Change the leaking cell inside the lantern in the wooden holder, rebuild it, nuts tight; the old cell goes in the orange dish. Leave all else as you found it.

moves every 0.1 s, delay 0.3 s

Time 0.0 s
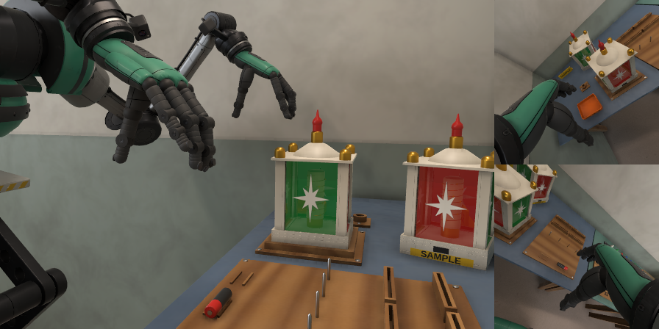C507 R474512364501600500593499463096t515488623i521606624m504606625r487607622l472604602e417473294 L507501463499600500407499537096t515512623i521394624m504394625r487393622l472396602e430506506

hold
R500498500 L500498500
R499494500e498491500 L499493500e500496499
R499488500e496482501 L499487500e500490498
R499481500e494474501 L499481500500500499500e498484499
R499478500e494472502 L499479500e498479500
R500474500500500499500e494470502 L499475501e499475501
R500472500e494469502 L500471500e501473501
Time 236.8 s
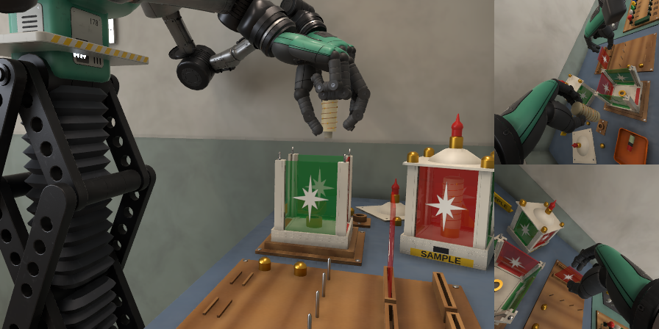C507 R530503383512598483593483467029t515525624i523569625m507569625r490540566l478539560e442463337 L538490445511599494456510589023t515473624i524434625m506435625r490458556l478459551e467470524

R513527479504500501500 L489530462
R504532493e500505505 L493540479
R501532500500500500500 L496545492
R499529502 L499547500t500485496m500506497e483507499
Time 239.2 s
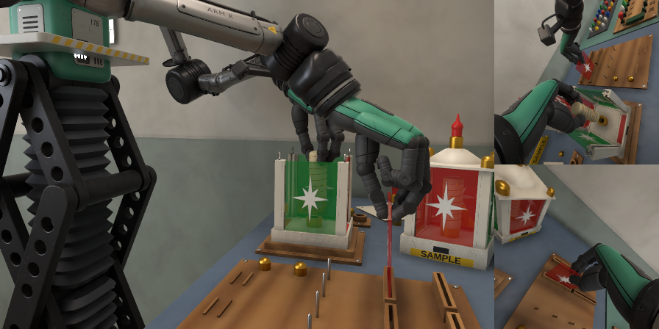C507 R542528362506600496594493467000t515538625i524552625m506552626r490540564l479539558e440463336 L529520416511599493456511589022t515473624i524435625m505435625r490457556l478459551e463480508

Rr500500497l500500498 L495502504499500499500
Rt502515495r500500497l500500498 L495502503498500499500
L495502503
Rr500501498l500501498 L495503503499500499500
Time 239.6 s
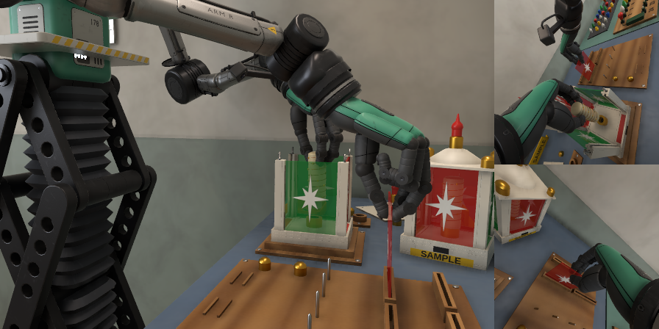C507 R542528362506600496594493467000t515539624i523552625m506552625r490540561l479539555e440463336 L528520417512599492456512589022t515473624i524435625m505435625r490457556l478459551e461480509

L497503502499500499500
L500505501t502486496i499508498m500506498
Rr499501499l500501499 L502505500
L502504499
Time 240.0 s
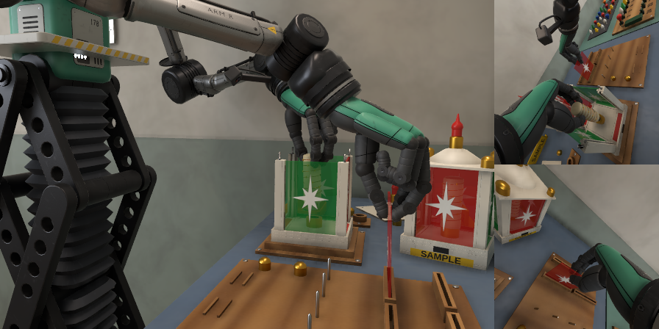C507 R542528362506600496594493467000t515538624i523552625m506552625r490540558l479539553e440463336 L526521418513599490457515589022t515473624i524435625m505435625r490457556l478459551e459480511

L502503499
Rr500501499l500501499 L502503499
L501504500
L500504500
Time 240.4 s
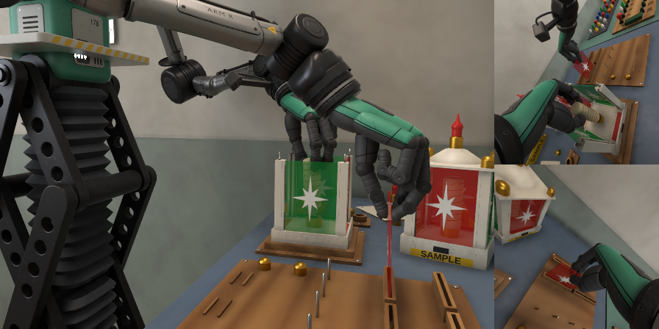C507 R542528362506600496594493467000t515538624i523552625m506552625r490541557l478541551e440463336 L526523418514599490457515589023t515473624i524435625m506435625r490457556l478459551e459480511

L500505500
L500505500
L500505500
L499506500
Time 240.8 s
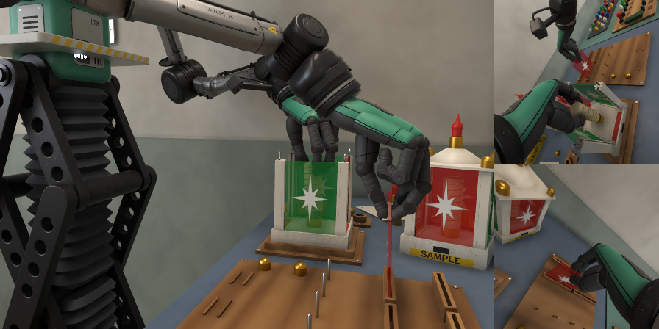C507 R542528362506600496594493467000t515538624i523552625m506552625r490542556l478542551e440463336 L527525418514599490457515589023t515473624i524435625m506435625r490457556l478459551e459480511

L499506500
L500504500
hold
L500500500
